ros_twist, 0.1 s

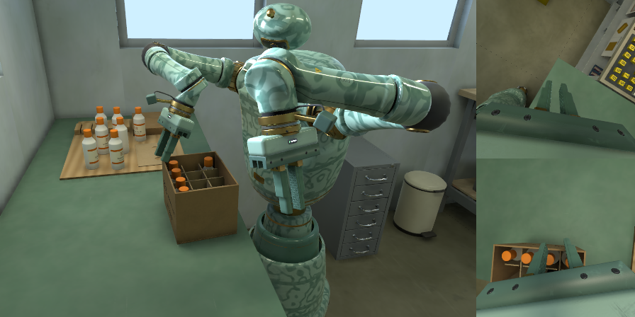R 493 -5 192, 45 2 -89, 3 -100 -1, 32. L 457 487 294, -1 35 -94, 100 0 -1, 16. Base. Camera 819 862 617, -50 -75 -43, -84 54 4

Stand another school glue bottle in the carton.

right_twist: {linear: {x: 0.015, y: -0.240, z: 0.002}, angular: {x: -0.01, y: -0.02, z: -0.47}}
right_gripper: {position: 0.032}
left_twist: {linear: {x: 0.000, y: 0.000, z: 0.000}, angular: {x: 0.00, y: 0.00, z: 0.00}}
left_gripper: {position: 0.016}
cmd_vel: {linear: {x: 0.000, y: 0.000}, angular: {z: 0.00}}
